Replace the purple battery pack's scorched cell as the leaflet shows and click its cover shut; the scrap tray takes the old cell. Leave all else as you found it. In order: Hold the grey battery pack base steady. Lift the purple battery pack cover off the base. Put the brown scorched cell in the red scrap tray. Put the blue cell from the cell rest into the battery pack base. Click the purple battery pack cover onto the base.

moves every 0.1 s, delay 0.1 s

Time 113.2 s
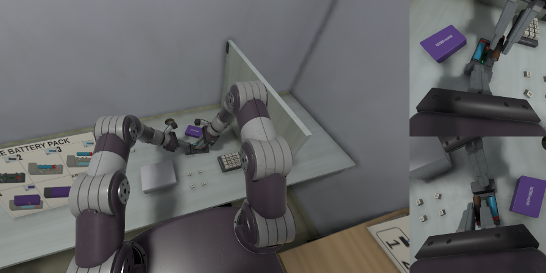C553 R492683371446584493488500599017e529577337 L478687377568569525533501406000e441592321

hold
R496485499502508501500 L501500496
R493471497504516502500 L501489495498500502510
R492464494504518502500 L502479493499500501507
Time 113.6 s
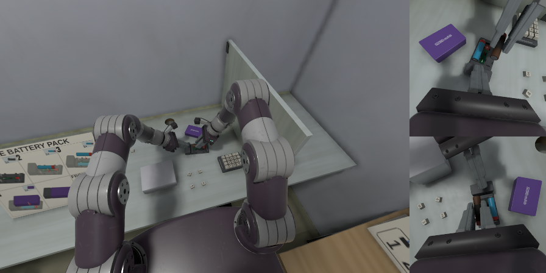C553 R490677370445584502500497600017e529570330 L478685375567570523533500406010e442590319

R492463493503518502500 L501473485500500501506
R492464493502518502500 L502476471500499500500
R492465494502519502500e497472470 L503480460500499500513
R492465494502519503500e497474468 L503481454
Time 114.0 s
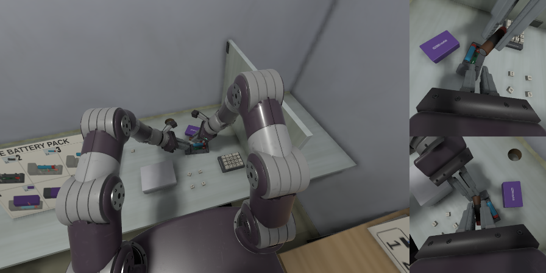C553 R487662368446582521528494596017e528557317 L479676365567570525534501406029e442577313

R493464494502519503500e498476466 L504482452499499500513
R493465493502518503500e499479465 L504484452499499500500
R492465493502518503500e499481465 L504484452499500500512
R492465493502518503500e501483466 L504486451499500500500
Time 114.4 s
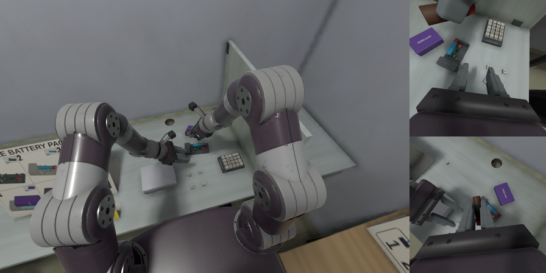C553 R484647366451578538554493584017e527548302 L480669345566571526536501407054e443565302

R492464493501518504500e502484467 L504486451499499500500
R493465493501519504500e503486469 L504487451
R493466493501519504500 L504488451500499500500
R493466493501518503500 L504490450
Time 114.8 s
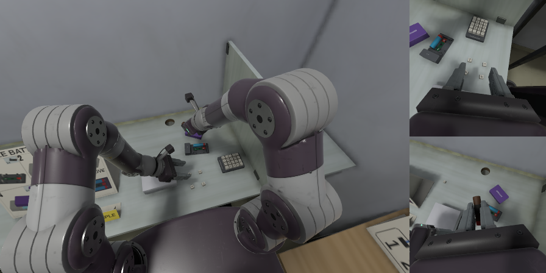C553 R481632363460575553576495565017e529542288 L481664324565571528538501408054e445556290

R493467493501518503500 L504491452499500499500
R493468493501518504500 L504492460499500499500
R493468493501518504500 L503495470e502494475
R494469493502519503500 L502498482499500500500
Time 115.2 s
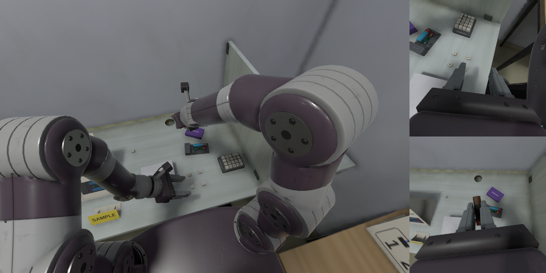C553 R478618360472572563591498542017e531537280 L483661308565571528539501408054e445552278

R495472493502518503500
R496482496501511502500
hold
hold
